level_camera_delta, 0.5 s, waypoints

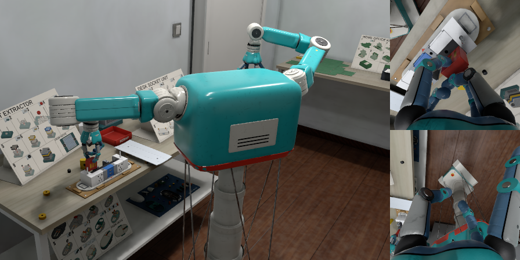R 281 553 1819, 0 100 0, 41 0 -91, 19, tips 0 -16 123, 93 0 111, 0 16 123, -96 0 108. L -386 805 1453, -4 100 -6, -58 -7 -81, 0, tips 0 -18 98, 17 0 124, 0 -19 87, -17 0 124. Base. Camera 912, 2 41 91, 100 -4 0

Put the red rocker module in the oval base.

R500500500500500500501t500500500i503500497m500500500r500500500 L494501498506500496500t500496491i493500497m500500504r507500497 B500500500
